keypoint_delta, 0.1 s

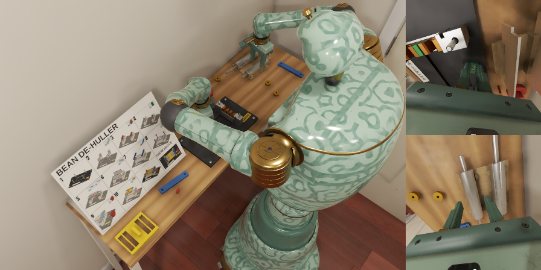R 241 1223 1197, 1 100 0, -65 0 76, 47. L 16 1258 907, 14 99 6, -36 -1 93, 14. Base. Camera 1286, 0 83 55, 100 0 0

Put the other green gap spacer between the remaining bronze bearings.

R500500500 L500490499501501497498501505 B500500500
